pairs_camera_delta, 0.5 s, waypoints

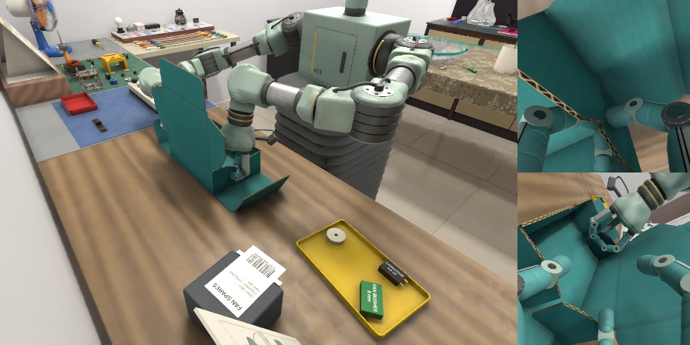R -204 -151 887, 62 61 -49, -60 -4 -80, 72, tips 0 -45 147, 39 23 147, -35 23 146. L -74 10 790, -19 86 47, 64 47 -61, 0, tips 0 11 131, 4 -4 132, -6 -4 131. Base. Camera 512, 1 -80 -60

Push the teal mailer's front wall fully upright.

R: position x=-1 y=+6 z=+3 rotation rx=+0.3 ry=-0.1 rz=+0.0 grip=+11 thumb thumb_x=+0 thumb_y=-2 thumb_z=+0 index index_x=+0 index_y=+0 index_z=+0 middle middle_x=-16 middle_y=-3 middle_z=+0 | L: position x=+1 y=-10 z=-6 rotation rx=+0.5 ry=+0.5 rz=-0.7 grip=+25 thumb thumb_x=+0 thumb_y=+15 thumb_z=+1 index index_x=+15 index_y=-8 index_z=+0 middle middle_x=-13 middle_y=-7 middle_z=+0 | base forward=+0 left=+0 turn_left=+0.0
